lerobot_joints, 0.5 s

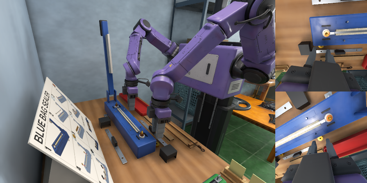R joints 128 17 39 102 -38 -61 87, 485 -103 875, 0 0 -100, -26 -97 0, 33. L joints 139 3 19 104 -11 -46 30, 486 137 874, 0 0 -100, -24 -97 0, 33. Torso joints 705. Base. Camera 788 493 1231, -46 -81 -37, -87 49 3
{"right_j1.pos": 127.8, "right_j2.pos": 17.1, "right_j3.pos": 38.8, "right_j4.pos": 102.1, "right_j5.pos": -37.6, "right_j6.pos": -60.9, "right_j7.pos": 86.8, "right_grip.pos": 35, "left_j1.pos": 139.5, "left_j2.pos": 2.6, "left_j3.pos": 19.5, "left_j4.pos": 104.3, "left_j5.pos": -11.2, "left_j6.pos": -46.1, "left_j7.pos": 29.9, "left_grip.pos": 35, "t1.pos": 705.0, "forward.pos": 0.0, "left.pos": 0.0, "turn_left.pos": 0.0}

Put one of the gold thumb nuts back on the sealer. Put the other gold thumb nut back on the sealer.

{"right_j1.pos": 122.0, "right_j2.pos": 17.4, "right_j3.pos": 40.4, "right_j4.pos": 102.1, "right_j5.pos": -44.7, "right_j6.pos": -58.8, "right_j7.pos": 75.3, "right_grip.pos": 35, "left_j1.pos": 136.0, "left_j2.pos": -1.8, "left_j3.pos": 16.4, "left_j4.pos": 103.8, "left_j5.pos": -8.1, "left_j6.pos": -40.0, "left_j7.pos": 39.0, "left_grip.pos": 35, "t1.pos": 705.0, "forward.pos": 0.0, "left.pos": 0.0, "turn_left.pos": 0.0}
